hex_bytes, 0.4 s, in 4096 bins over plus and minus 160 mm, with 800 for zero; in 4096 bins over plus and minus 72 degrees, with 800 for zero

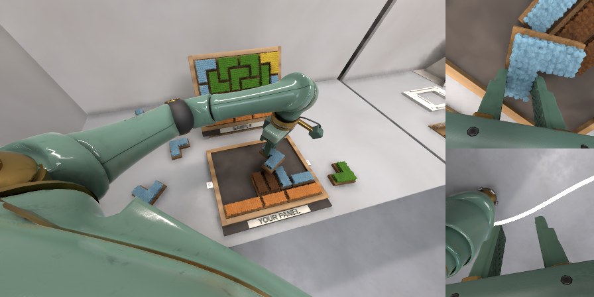R 490 343 -128, 0 100 0, 89 0 -45, 36. L 160 408 291, -1 100 -1, -72 -2 -70, 29. Base. Head 26 54. Camera 486, 0 81 58, 100 0 0

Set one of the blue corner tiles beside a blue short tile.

800800800800800800AC4AF34CA8528007FAABCD41800800800800800
